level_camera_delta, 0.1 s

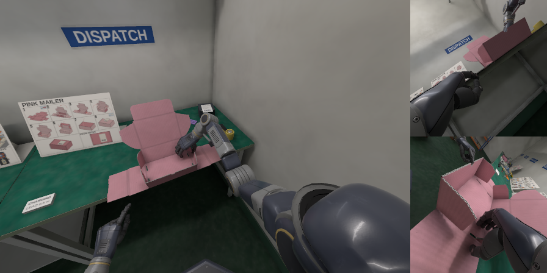R -98 570 521, -11 98 19, -90 -2 -43, 51, tips 14 17 124, 21 81 125, 4 83 125, -12 84 122, -28 86 109. L -333 648 208, -4 66 75, 4 75 -66, 0, tips 33 -78 95, 29 -110 121, 5 -40 64, -10 -37 59, -22 -38 55. Base. Camera 1388, 0 65 76, 100 0 0

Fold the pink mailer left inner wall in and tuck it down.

R503513501500500498506t501495501i500501501m500500500r500500500l500500501 L495510495498497500500t500499500m500500501r500500500l500500500 B500500500
